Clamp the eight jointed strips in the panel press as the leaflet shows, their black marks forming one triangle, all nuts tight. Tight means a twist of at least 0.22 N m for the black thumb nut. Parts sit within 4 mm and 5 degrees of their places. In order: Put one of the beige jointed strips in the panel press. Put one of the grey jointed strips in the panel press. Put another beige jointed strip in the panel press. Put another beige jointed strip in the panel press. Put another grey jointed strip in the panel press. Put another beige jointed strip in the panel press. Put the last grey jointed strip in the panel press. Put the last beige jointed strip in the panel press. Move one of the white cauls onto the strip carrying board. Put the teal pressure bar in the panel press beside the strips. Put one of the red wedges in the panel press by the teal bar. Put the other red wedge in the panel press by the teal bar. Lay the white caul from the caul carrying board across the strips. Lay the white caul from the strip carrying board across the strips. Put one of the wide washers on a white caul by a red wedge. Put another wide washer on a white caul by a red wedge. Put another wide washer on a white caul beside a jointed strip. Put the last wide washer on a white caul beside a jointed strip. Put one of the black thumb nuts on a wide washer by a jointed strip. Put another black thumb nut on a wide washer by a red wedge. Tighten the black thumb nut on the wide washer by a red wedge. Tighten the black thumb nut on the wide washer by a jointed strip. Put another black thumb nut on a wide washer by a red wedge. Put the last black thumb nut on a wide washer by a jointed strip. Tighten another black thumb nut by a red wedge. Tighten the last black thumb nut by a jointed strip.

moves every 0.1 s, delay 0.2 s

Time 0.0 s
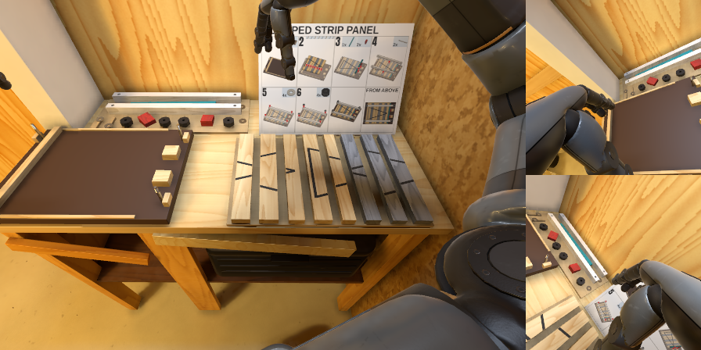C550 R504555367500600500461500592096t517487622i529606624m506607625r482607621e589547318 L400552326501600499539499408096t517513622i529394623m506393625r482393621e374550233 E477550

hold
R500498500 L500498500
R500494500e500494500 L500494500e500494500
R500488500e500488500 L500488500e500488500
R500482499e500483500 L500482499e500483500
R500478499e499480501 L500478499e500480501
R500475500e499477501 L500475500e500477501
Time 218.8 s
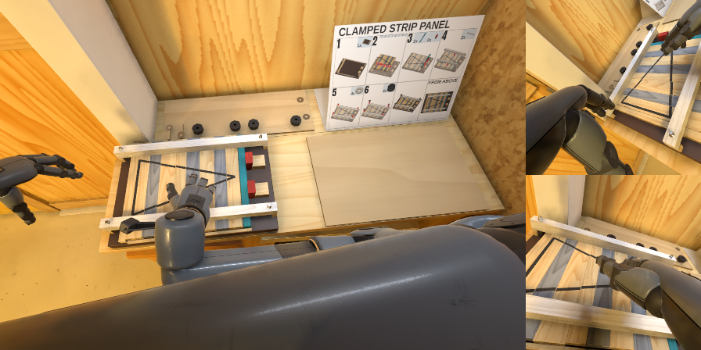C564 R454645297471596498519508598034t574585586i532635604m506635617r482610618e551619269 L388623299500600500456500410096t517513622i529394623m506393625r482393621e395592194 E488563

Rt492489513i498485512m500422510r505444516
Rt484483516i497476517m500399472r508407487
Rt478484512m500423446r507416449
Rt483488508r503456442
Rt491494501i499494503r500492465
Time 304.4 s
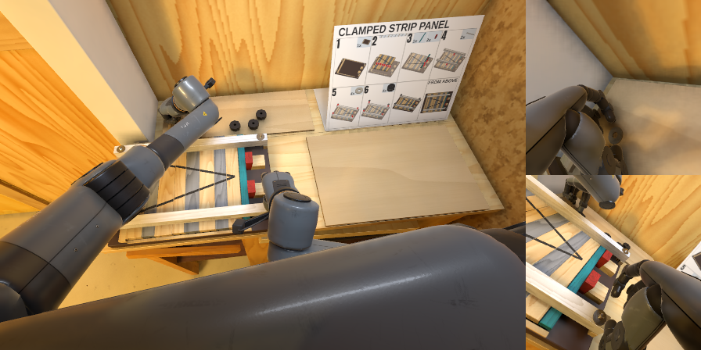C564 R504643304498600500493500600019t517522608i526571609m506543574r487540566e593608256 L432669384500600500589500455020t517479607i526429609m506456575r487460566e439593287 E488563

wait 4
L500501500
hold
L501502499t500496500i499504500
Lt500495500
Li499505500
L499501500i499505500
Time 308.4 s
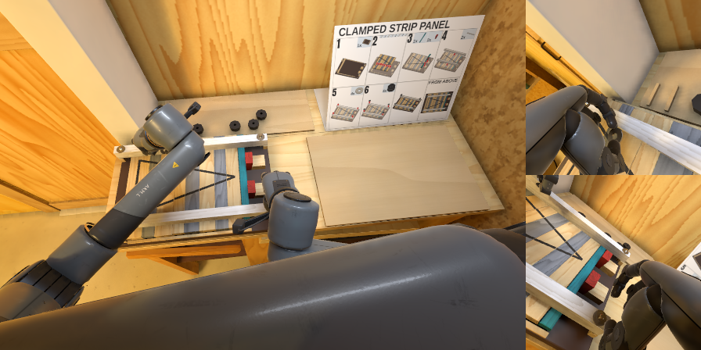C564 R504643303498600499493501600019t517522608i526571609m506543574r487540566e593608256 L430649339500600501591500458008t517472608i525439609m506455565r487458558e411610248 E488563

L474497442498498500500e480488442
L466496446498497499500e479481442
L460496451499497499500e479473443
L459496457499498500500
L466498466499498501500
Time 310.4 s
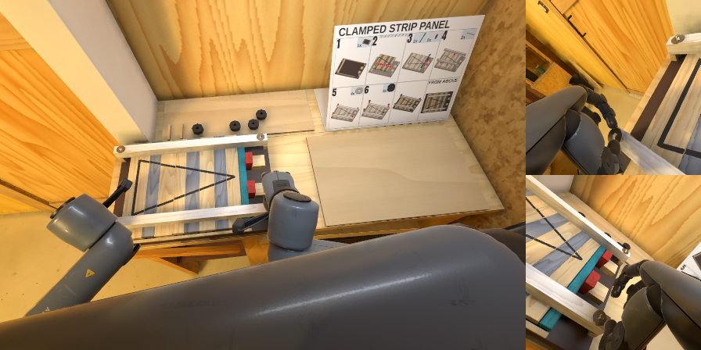C564 R504643303498600499493500600019t517522608i526571609m506543574r487540566e593608256 L403649292501600500593499464008t517472608i525439609m506455565r487458558e396595198 E488563

hold
L499500500
hold
L499501500
L500501499
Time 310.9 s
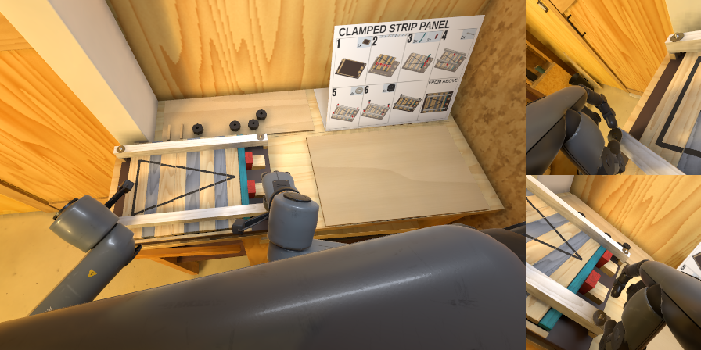C564 R504643303498600499493500600019t517522608i526571609m506543574r487540566e593608256 L403650292501600500593499464008t517472608i525439609m506455565r487458558e396595198 E488563

hold
L501500500
hold
hold
L500502500e498498501
L500504500e498499501
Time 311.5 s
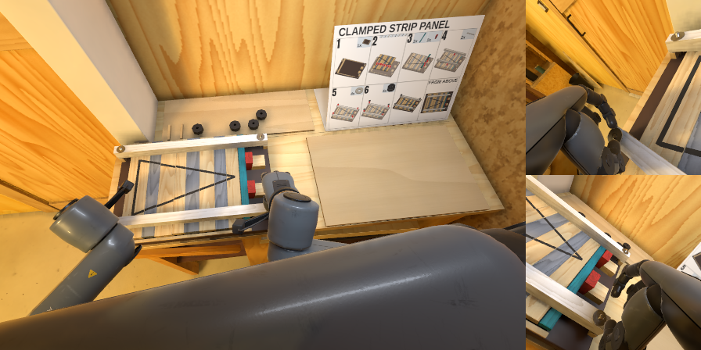C564 R504643303498600499493500600019t517522608i526571609m506543574r487540566e593608256 L403650292501600500593499464008t517472608i525439609m506455565r487458558e396595197 E488563

L500505500
hold
hold
Lt501496498
Lt501498499i500502499
Lt500501500i500499500
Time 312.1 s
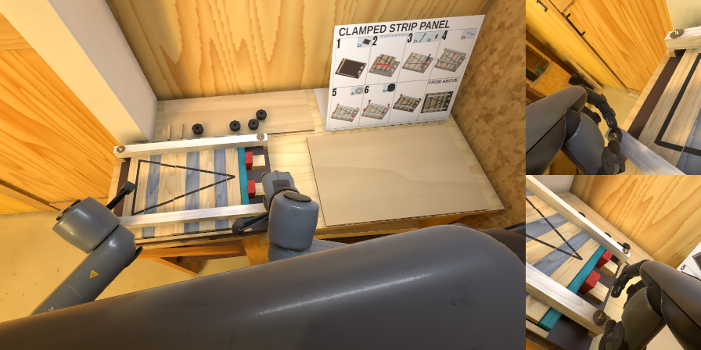C564 R504643303498600499493500600019t517522608i526571609m506543574r487540566e593608256 L403652292501600500593499464008t517472608i525439609m506455565r487458558e395595198 E488563

hold
Lt500502500i500498500
Lt500503500i501495500m500501503r500501503
Lt500502500m500500506r500501505
Lm500500506r500501506
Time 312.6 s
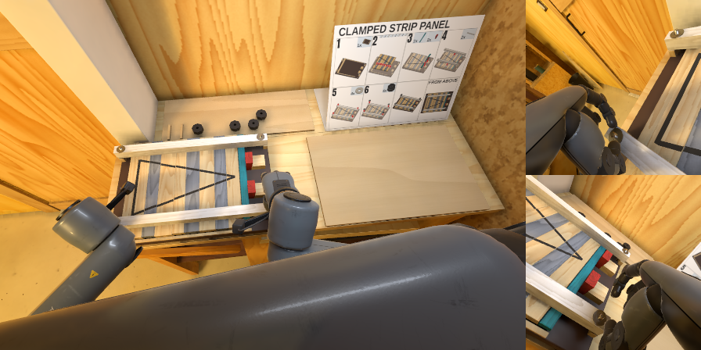C564 R504643303498600499493500600019t517522608i526571609m506543574r487540566e593608256 L403652292501600500593499464010t517473608i525438609m506455565r487458558e395595198 E488563

Lm500500506r500501505
L500496500t500504500i500495500m500501504
L500489500m500501503r500500502
L500484500
L500482500m500500501r500500501
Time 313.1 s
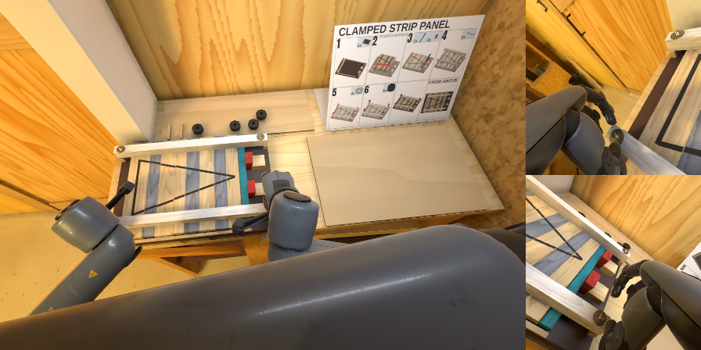C564 R504643303498600499493500600019t517522608i526571609m506543574r487540566e593608256 L403651292501600500593499464016t517476608i526432609m506456574r487460565e395595198 E488563

L500487500
hold
L500499500
hold
hold
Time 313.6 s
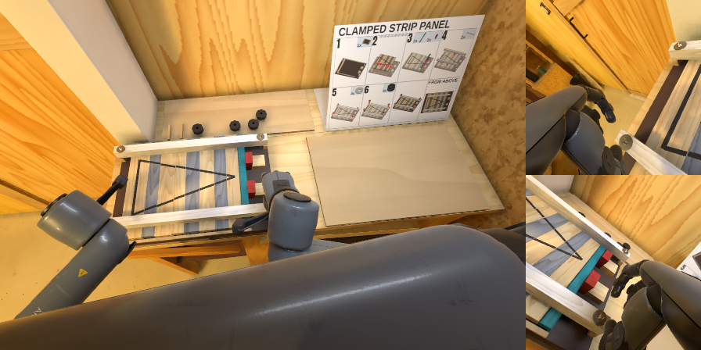C564 R504643303498600499493500600019t517522608i526571609m506543574r487540566e593608256 L403645292501600500593499464019t517479608i526429609m506456575r487460566e395594197 E488563

Lt500501501i500498502
Lt500506509i500491511
Lt500519515i502478516
Lt500527513i502471512
Lt500527505i502477503
hold
Li500497499
hold
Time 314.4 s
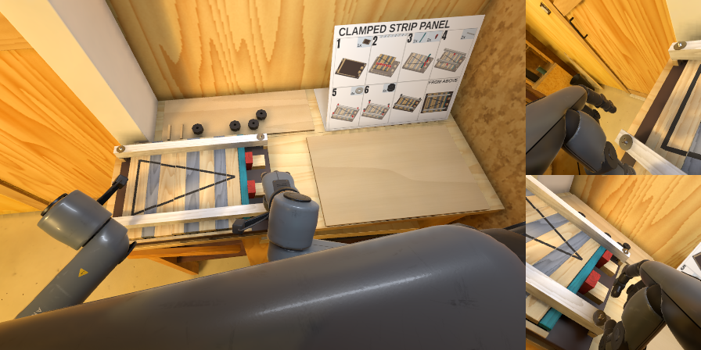C564 R504643303498600499493500600019t517522608i526571609m506543574r487540566e593608256 L403645292501600500593499464061t516505623i529398625m506456575r487460566e395594198 E488563

hold
hold
Lt501501500
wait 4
L510498512500508500500t500491502i500503501
L521496525500517500500t499485502i499508501e491501521
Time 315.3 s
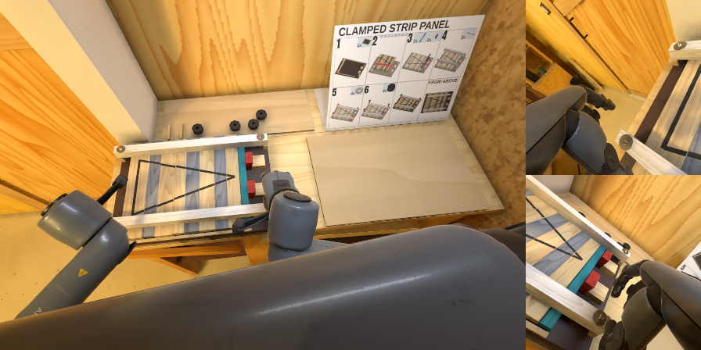C564 R504643303498600499493500600019t517522608i526571609m506543574r487540566e593608256 L403645292501600500593499464071t517513622i529395624m506456575r487460566e395594198 E488563

L532497538500525500500t500483501i499512501e489503531
L540499547501532499500t500487500i499512500e490505538
L543500551501535499500t500489500i499510500e492506542
L544499551501536500500t500492500i499511500e495505544
L544499551502536499500t500490500i499511500e497502545
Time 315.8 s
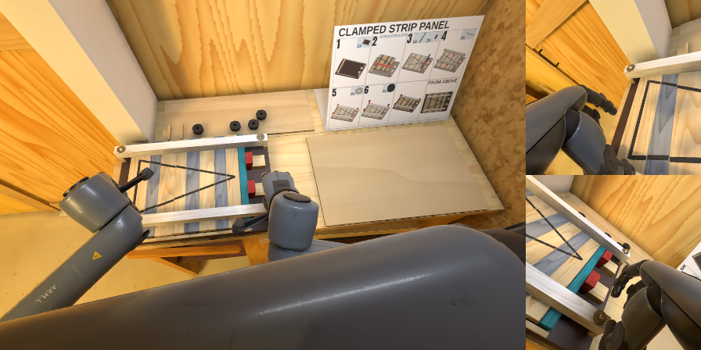C564 R504643303498600499493500600019t517522608i526571609m506543574r487540566e593608256 L416644307501600500574499433047t517496624i528407625m506456575r487460566e391596211 E488563

L544499551503536499500t500494500i499510500e499500546
L544499551503536499500t500495500i500501500m500500499e502498548
L545499552503535498500t500502500i500501500m500499500e505496550
L544499552503535498500t500499500i500502500m500500501
L544499552503536498500t500500499i500506499m500500499
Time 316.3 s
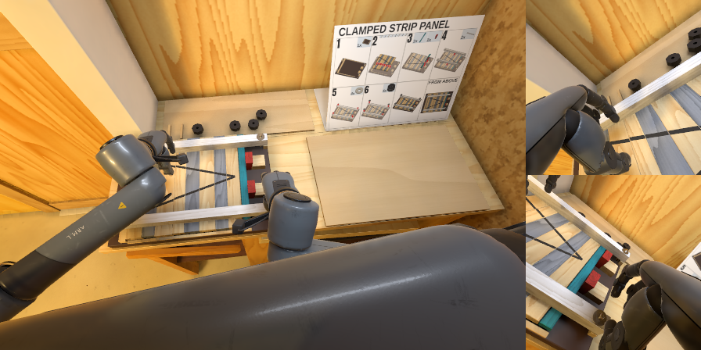C564 R504643303498600500493500600019t517522608i526571609m506543574r487540566e593608256 L440644335500600501516501401029t517484624i526422625m506456575r487460566e390597236 E488563

L544499552504536497500t500499500i500502500m500501500
L543500552504536495500t500497500i500503500
L540506549504534495500t500500501i500499500m500500501
L537512546504530495500
L526522532503521496500
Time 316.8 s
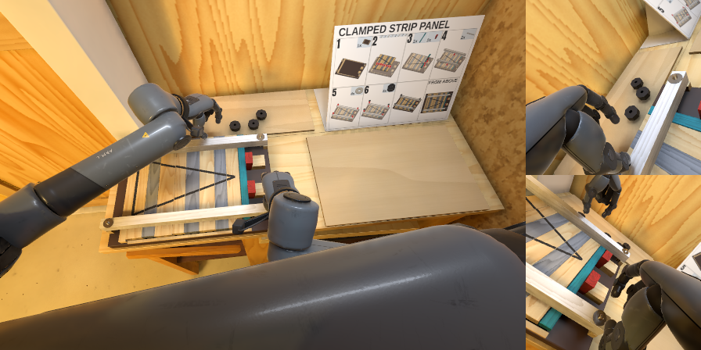C564 R504643303498600500493500600019t517522608i526571609m506543574r487540566e593608256 L462644360505600504457506410027t517484623i526424625m506457574r487460566e397589267 E488563

L514529516502510498500
L505522504502503499500
L501508500
L499501499
L500500499500500500500
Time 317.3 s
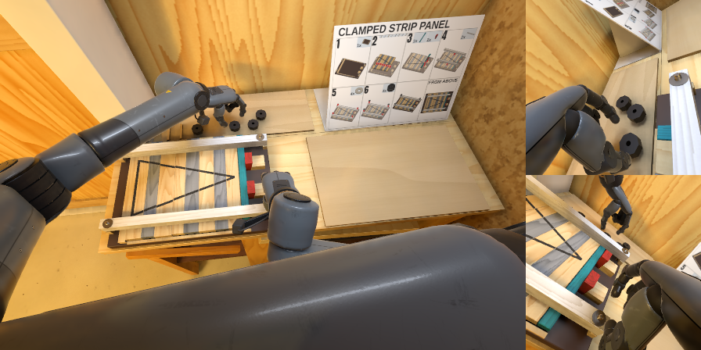C564 R504643303498600499493500600019t517522608i526571609m506543574r487540566e593608255 L475655377512599505426512434027t517484624i526424625m506456575r487460566e412585283 E488563

L500501500
L500507500
L500514500499498500500
L500517499
L500517499500498500500
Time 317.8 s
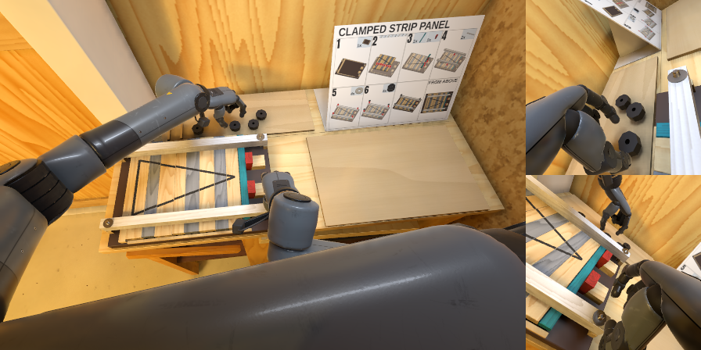C564 R504643303498600499493500600019t517522608i526571609m506543574r487540566e593608256 L476657377513599506426513434027t517484624i526424625m506456575r487460566e412586284 E488563

L499511499
Lt500497499i500502500
Lt500494499i500504500
Li500504500
L500500500t500496500i500504500
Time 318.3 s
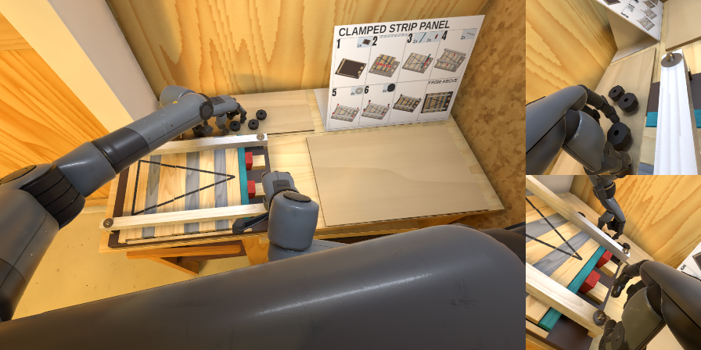C564 R504643303498600499493500600019t517522608i526571609m506543574r487540566e593608256 L475663377513599505428513432027t517483624i526424625m506456575r487460566e415588283 E488563

Lt500497500i500504500
Lt500497500i500504500
Lt500497500i500504500
Lt500499500i500501500
Lt500495499i499506499m500500498r500500499
Lt501490498i499511497m500500497r500500497
L500498500t501488498i499512497
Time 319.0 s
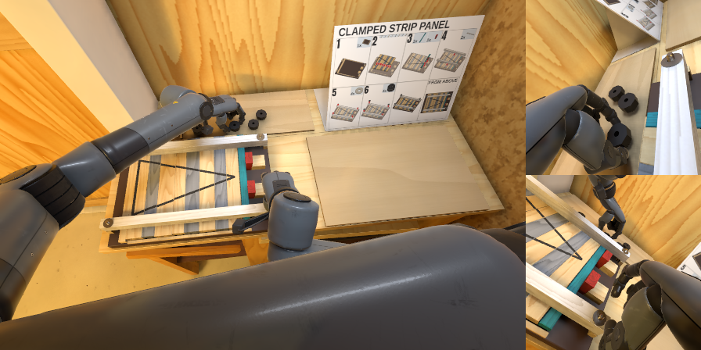C564 R504643303498600499493500600019t517522608i526571609m506543574r487540566e593608256 L475663377513599505428513432018t517477623i526430625m506456575r487460566e415588283 E488563

L500486500t501487497i499513496m500500497r500500497
L499471499500498500500i499512497m500500497r500500497
L495462494500489500500t502487497m500500497r500500497
L491461487499480500500m500500497r500500497
L487472482500472500500
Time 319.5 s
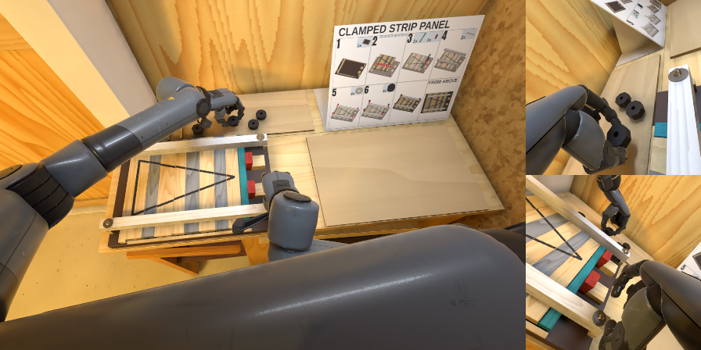C564 R504643303498600499493501600019t517522608i526571609m506543574r487540566e593608255 L475655376512599506430513429015t515476623i525432625m506456570r487460562e412587282 E488563

L485486480500466500500t503488498m500500497r500499497
L485495480500463500500
L485497481500462500500m500500497r500499498
L482498481500462500500
L480499480500463501500t503487497m500499498r500499499
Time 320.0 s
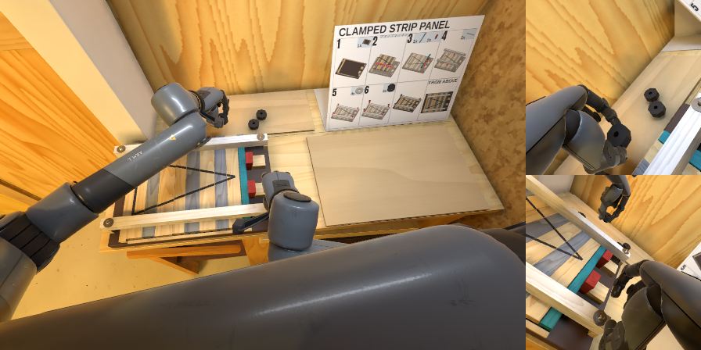C564 R504643304498600499493500600019t517522608i526571609m506543574r487540566e593608256 L467644367507599511481512403015t516476623i525432625m506456566r487459558e405597267 E488563

L476499481500463501500
L470498483500463501500e515513490
L464499484499463500500e512509493
L458499485499463500500e512508495
L451499486499463501500e511506497
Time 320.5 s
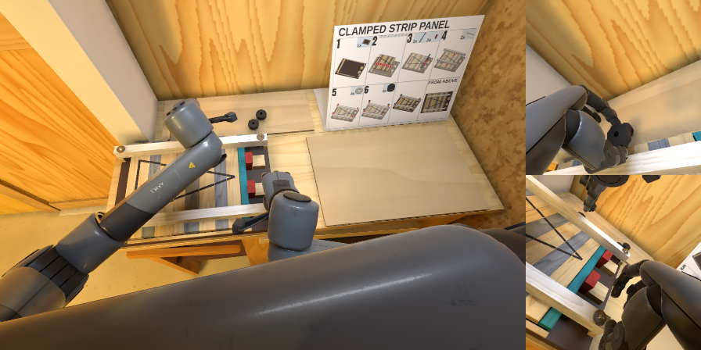C564 R504643304498600499493500600019t517522608i526571609m506543574r487540566e593608256 L453642358498599514548513413016t516476623i525432625m506455564r487458557e413608257 E488563

L446499487498462501500e508504500
L443499488498462501500e507501504
L442499489499463501500e506500507
L442499489499463500500e505498509
L442499489499464500500e503496513
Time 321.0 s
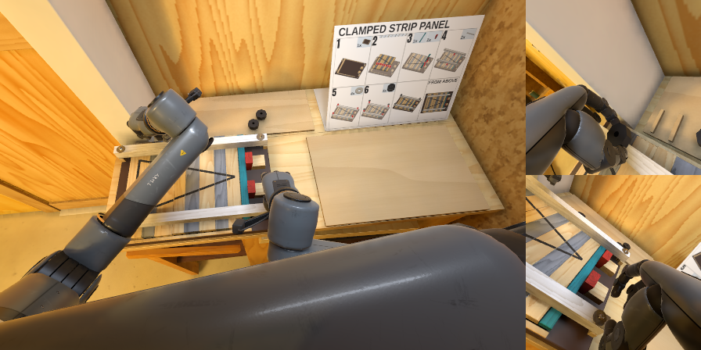C564 R504643303498600499493500600019t517522608i526571609m506543574r487540566e593608256 L425641350490599508593512465016t516476623i525432625m506455564r487458557e417611255 E488563

L452501490499470501500e502495513
L464503492499477501500
L480503496499486500500
L493502498
hold
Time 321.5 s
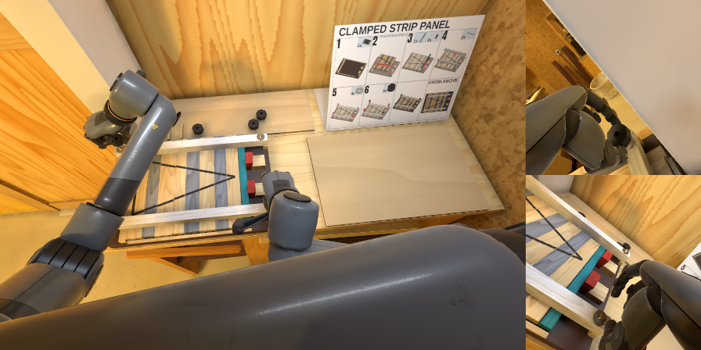C564 R504643303498600499493500600019t517522608i526571609m506543574r487540566e593608256 L400641345487599502598512518016t516476623i525432625m506455564r487458557e419609260 E488563

hold
hold
L499502500
L499504499500500501500
L499505499501500501500
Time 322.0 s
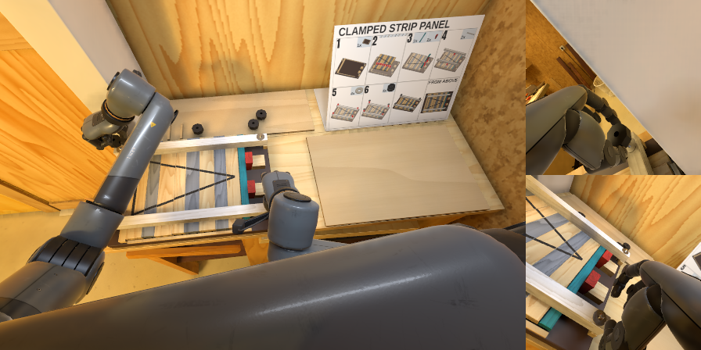C564 R504643303498600499493500600019t517522608i526571609m506543574r487540566e593608256 L399642345487599501597512520016t516476623i525432625m506455564r487458557e419609261 E488563

L500505499
L500504499
L501503500
hold
L500501501
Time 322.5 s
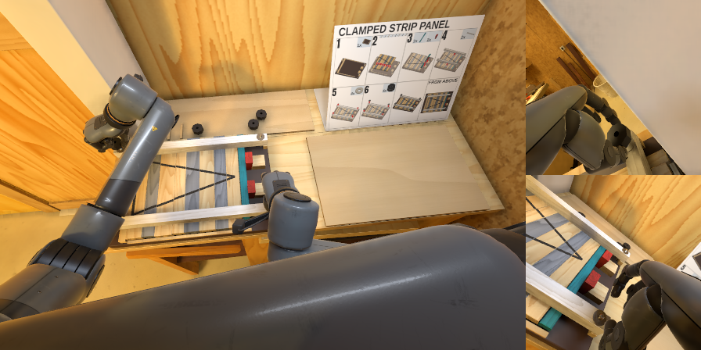C564 R504643303498600499493500600019t517522608i526571609m506543574r487540566e593608256 L398644345487599502597513520016t516476623i525432625m506455564r487458557e419609260 E488563

hold
L499500500
L499500499
L499501498
L500501498t504487497m500500499r500499500
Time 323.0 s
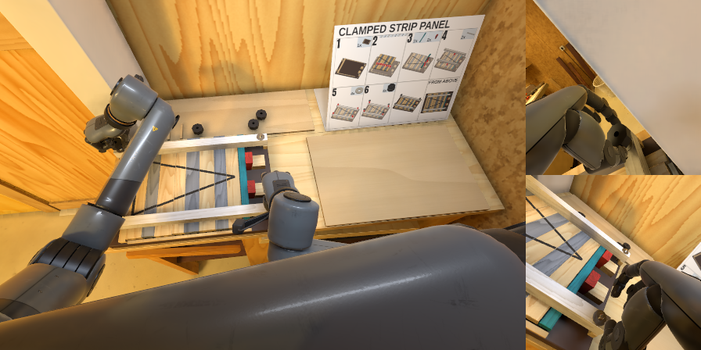C564 R504643303498600499493500600019t517522608i526571609m506543574r487540566e593608256 L398644345487599502597513520016t516476623i525432625m506455564r487458557e419609260 E488563

L501501499
hold
L501501501
L501501502
L500501502
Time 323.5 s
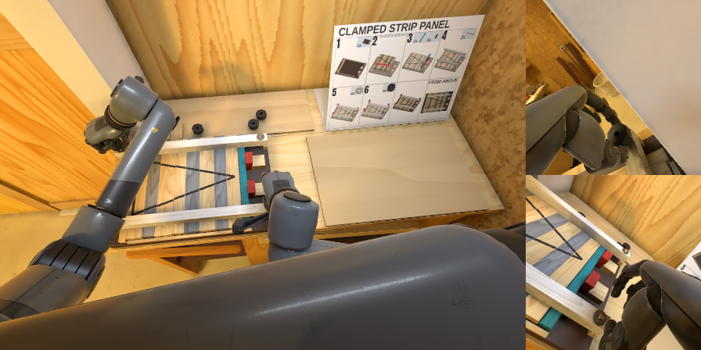C564 R504643303498600499493500600019t517522608i526571609m506543574r487540566e593608256 L398645344487599502597513520016t518476623i525432625m506455563r486457557e419609260 E488563

L499501501
hold
L498501500
hold
L499501500
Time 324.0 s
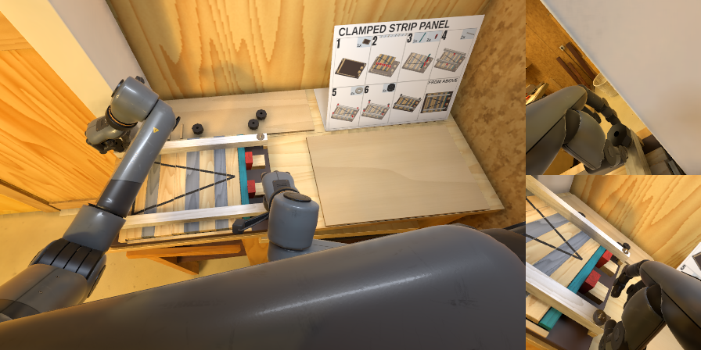C564 R504643304498600499493500600019t517522608i526571609m506543574r487540566e593608256 L399645345487599502597513520016t517476623i525432625m506455563r486457557e419609260 E488563

L500501499
L500502500
L500502501
L500503501
L499505501
L500500501
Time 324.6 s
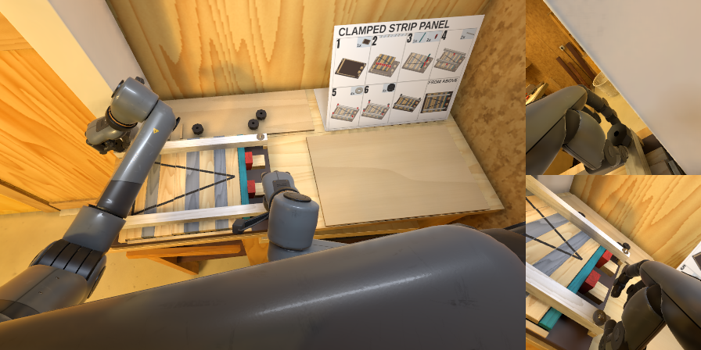C564 R504643304498600499493500600019t517522608i526571609m506543574r487540566e593608256 L398646345487599502597513520016t518476623i525432625m506455563r486457557e419610260 E488563

hold
L499501501
hold
hold
hold
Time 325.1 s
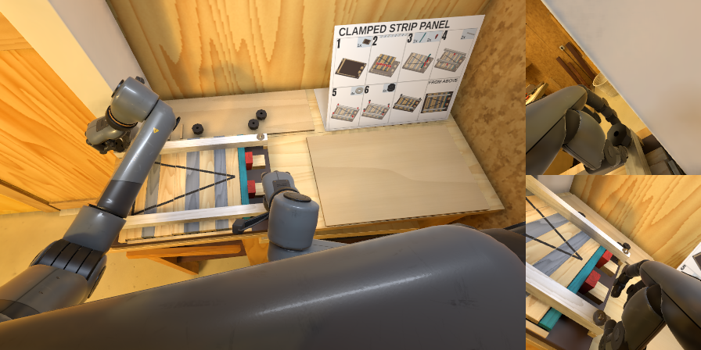C564 R504643303498600499493500600019t517522608i526571609m506543574r487540566e593608256 L399646345487599502597513520016t517476623i525432625m506455563r486457557e420610260 E488563

hold
Rt500498502i500502503
Rt500491510i501511512
Rt500478515i502524515
Rt500471512i502526511 Lt502487497
Rt500475505i502521503
Ri501510499
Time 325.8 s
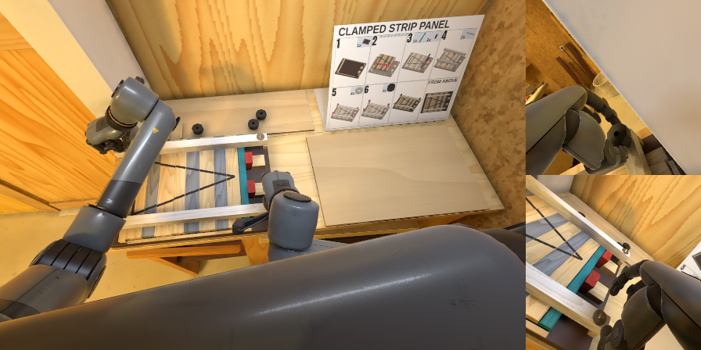C564 R504643304498600499493500600035t517513618i527584621m506543574r487540566e593608256 L398646345487599502597513520016t517476623i525432625m506455563r486457557e420610260 E488563

Rt500494499
hold
R500500501t500501500i500498500
R499500514t500508502i499493501
R497499532t500513502i499489500
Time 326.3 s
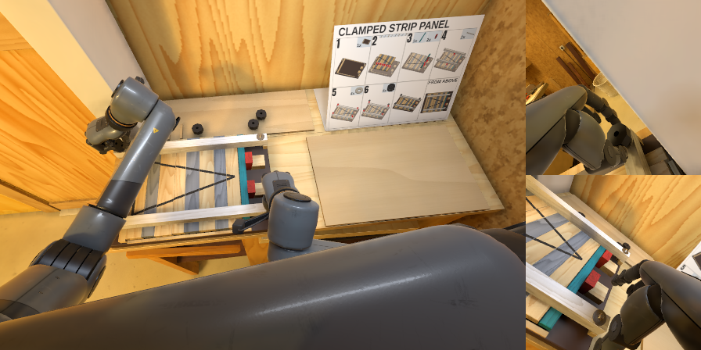C564 R504643304498600499493500600070t517487622i529604624m506543574r487540566e593608256 L398646345487599502597513520016t517476623i525432625m506455563r486457557e420610260 E488563

R496498549500499500500t500513501i499491499
R496498560e489499534
R495498565501499500500i499494499e488497538
R495498566501498500500t500504499i499490500e486496537
R496499566t500509500i499488500e485495536
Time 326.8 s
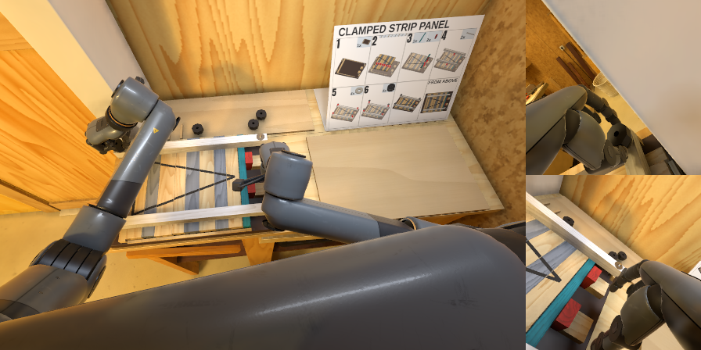C564 R502643326498600499491501600047t517503624i527589625m506543574r487540566e589609266 L398646345487599502597513520016t517476623i525432625m506455563r486457557e420610260 E488563

R496500567t500512500i500495500e483493535
R495503567501499501500t500510500i500495500e481491534
R495507566t500498500e480489533
R495511565501499500500t500500499i499492499m500500498r500500498
R495514563501498500500t500500499i500499500m500500501r500500501
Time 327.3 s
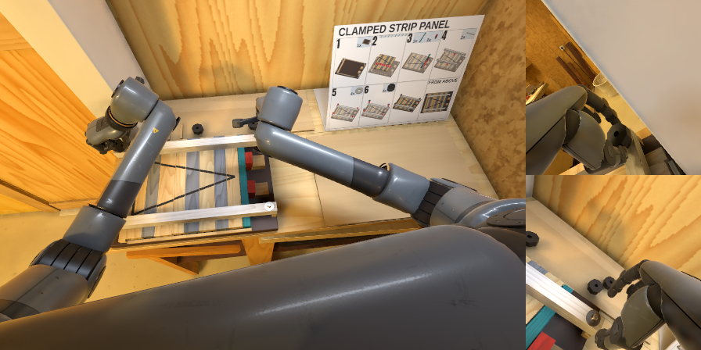C564 R499644362498600499489500599030t517514624i526578625m506543574r487540566e580606286 L398646345487599502597513520016t517476623i525432625m506455563r486457557e420610260 E488563

R496520547t500504500r500500501
R499526528t500502500i500501500m500500501
R500521512502500500500t500503500i500501500
Rt500502500i500501500
hold
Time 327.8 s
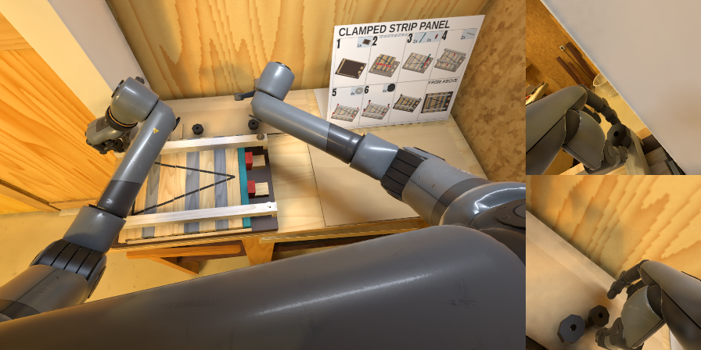C564 R498654387499600499487501599028t517515623i526575625m506543575r487540567e567601299 L399646344487599502597513520016t517476623i525432625m506455563r486457557e420610260 E488563

hold
R500501500
hold
R500501501
hold
R499501500
hold
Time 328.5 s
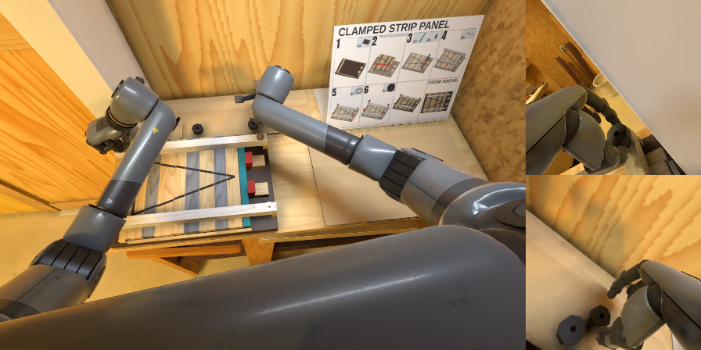C564 R497655387499600501487499599027t517516623i526576625m506543575r487540567e566602299 L398646345487599502597513520016t517476623i525432625m506455563r486457557e420610260 E488563

hold
hold
R500507501500502500500
R500515501500503500500
R500518500500503500500
R501516500500503500500
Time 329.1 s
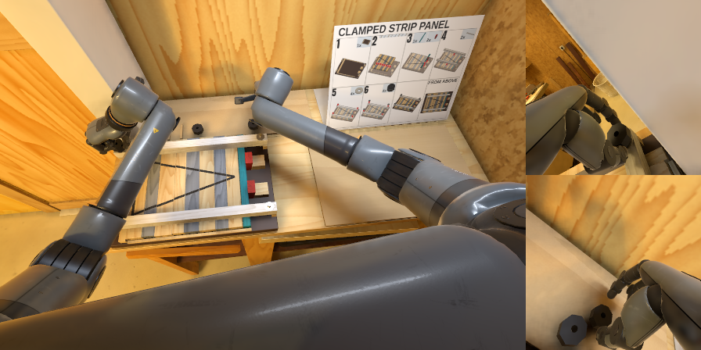C564 R497658388499600501488499599027t517516623i526576625m506543575r487540567e565602299 L398646345487599502597513520016t517476623i525432625m506455563r486457557e420610260 E488563

R501509500
R500503500t500502500i500497500
Rt500505500i500495500
hold
Rt500504500i500495500
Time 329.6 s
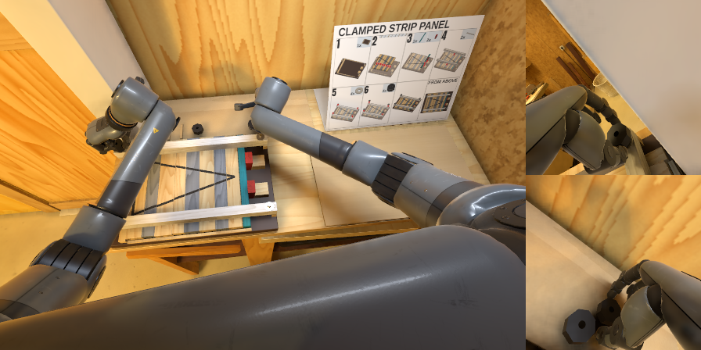C564 R498663388499600501492499600026t517517623i526575625m506543575r487540567e563603298 L398646345487599502597513520016t517476623i525432625m506455563r486457557e420610260 E488563

Rt500503500i500495500
Rt500503500i500495500
Rt499500500i500499500
Rt500504499i500496499r500500499
Rt501509498i500491497m500500497r500500497
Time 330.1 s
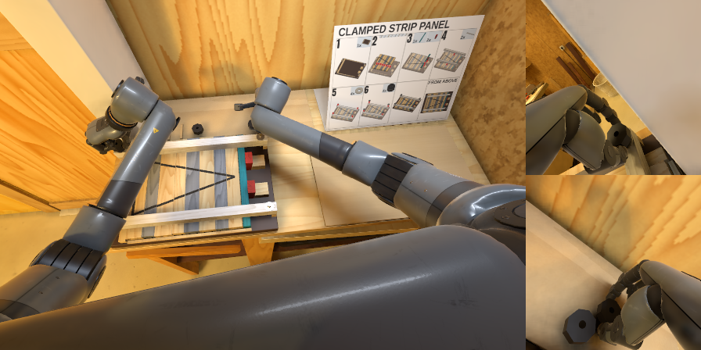C564 R498663387499600501492499600018t517522624i525568625m506543575r487540567e563603298 L398646345487599502597513520016t517476623i525432625m506455563r486457557e420610260 E488563

Rt501513497i499488496
R500497500m500500497r500500497
R500484498500498500500t502513498i499488497m500500497r500500497
R499472494500494500500m500500497r500500497e517494503
R499474485500484500500m500500497r500500497
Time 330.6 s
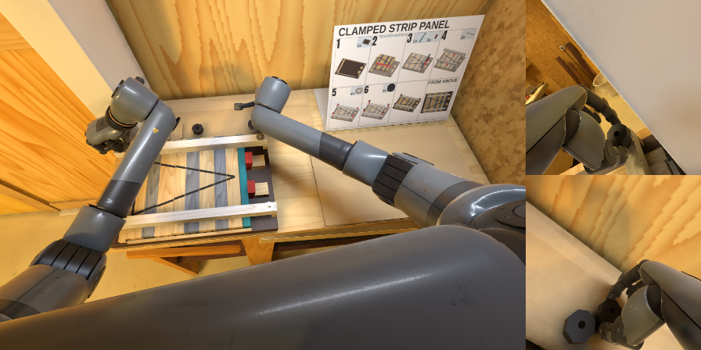C564 R498662387499600501491499600016t516523623i525567624m506543572r487540563e563603298 L398646345487599502597513520016t517476623i525432625m506455563r486457557e420610260 E488563

R499481476499475500500m500500497r500500497
R500485471499470500500
R499485470499469500500m500500497r500501497
R499485470499469500500
R498485470499469500500
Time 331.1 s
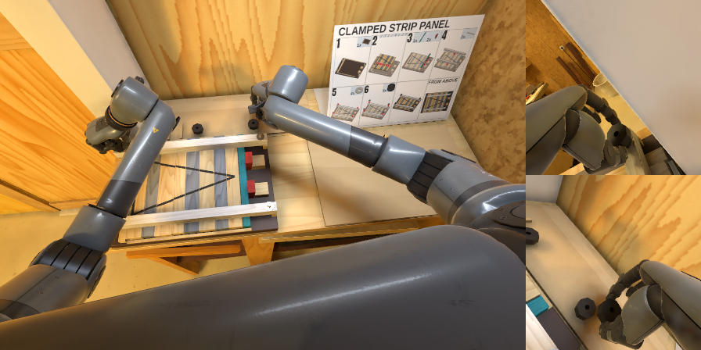C564 R497649376498600500454499589016t516524623i525567625m506544567r487540559e577599297 L398645345487599502597513520016t517476623i525432625m506455563r486457557e419610260 E488563

R498485471499469500500m500501498r500501499
R498486472499471501500
R499490477499476501500e515478506
R499494483499482500500
R499498491499490500500
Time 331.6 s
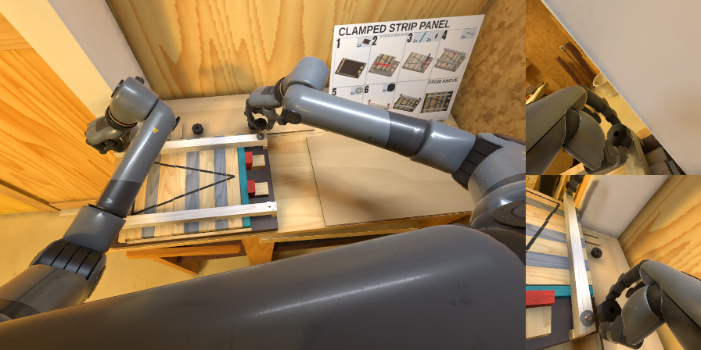C564 R497642360498600499414499551016t516524623i525567625m506544564r487542557e591588298 L398645345487599502597513520016t517476623i525432625m506455563r486457557e419610260 E488563

hold
hold
hold
R500500500
R500502499
R500505498t504512497r500501500
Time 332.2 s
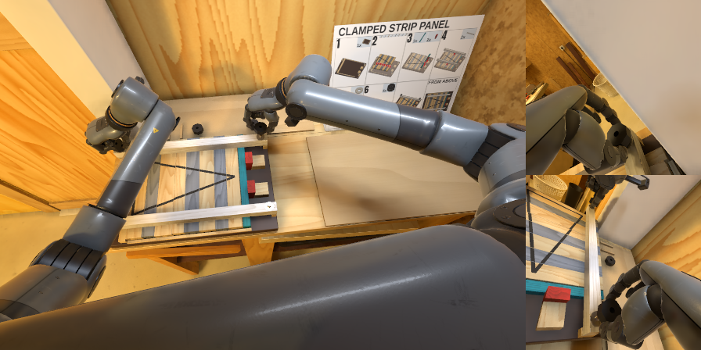C564 R497641357498600498408499540016t516524623i525567625m506545564r487542557e594584299 L398646345487599502597513520016t517476623i525432625m506455563r486457557e420610260 E488563

R500506499
R500506500501500500500
R500505500
hold
R500502500
